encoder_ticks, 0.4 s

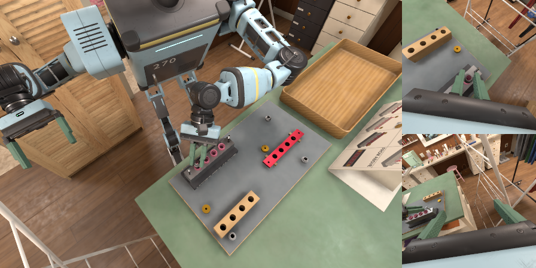R joints -12 51 79 143 -95 70 15, 363 -457 248, 87 12 -48, 9 -99 -8, 110. L joints 109 9 -82 105 -133 74 55, 512 -117 112, 50 -42 -76, -65 -76 -1, 21. Torso joints 361. Base. Camera 761 -202 702, -48 20 -85, 46 89 -5
1917,2629,2950,3676,966,2841,2215,110,3287,2155,1111,3240,537,2890,2679,21,361,0,0,2048

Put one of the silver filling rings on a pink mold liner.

1917,2629,2950,3676,967,2841,2214,110,3284,2154,1109,3239,534,2887,2679,0,361,0,0,2048
